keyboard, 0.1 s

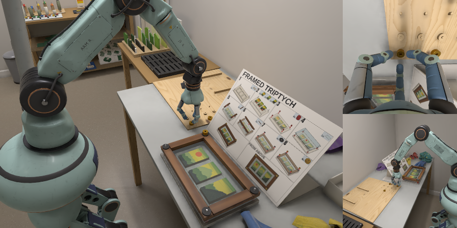R 83 631 838, 0 100 0, 99 0 -13, 34, tips 0 -25 146, 22 13 147, -21 12 147. Base. Camera 1478, 0 59 81, 100 1 0

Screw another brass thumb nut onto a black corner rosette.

> f4
